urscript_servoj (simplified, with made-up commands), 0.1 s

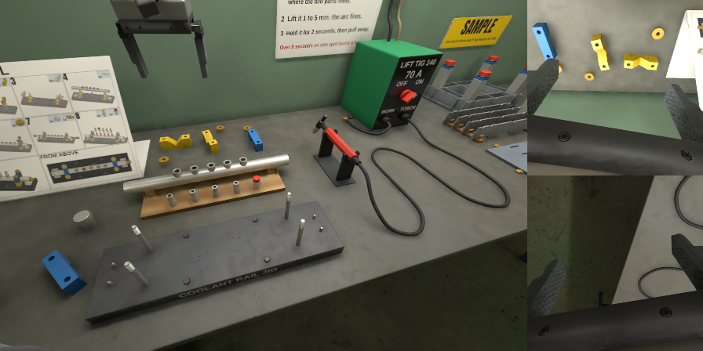R joints 127 73 -102 116 -75 105 -102, 361 -330 217, 8 -5 -100, 56 83 0, 110. L joints 133 42 -123 76 -68 89 -136, 526 310 265, 18 7 -98, -30 95 2, 110. Torso joints 322. Base. Head 14 43. Camera 121 21 401, 71 18 -68, 25 -97 0
right: servoj([2.2192, 1.2697, -1.7809, 2.0260, -1.3110, 1.8335, -1.7834])
right: rq_move(0)
left: servoj([2.3267, 0.7304, -2.1466, 1.3304, -1.1890, 1.5549, -2.3784])
left: rq_move(0)
set_torso([0.322])
set_base([0.000, 0.000, 0.0000])
set_head([0.2496, 0.7418])

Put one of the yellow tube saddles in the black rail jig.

left: servoj([2.2367, 0.7819, -2.1740, 1.3252, -1.2697, 1.4427, -2.3795])
set_base([0.000, 0.000, 0.0002])
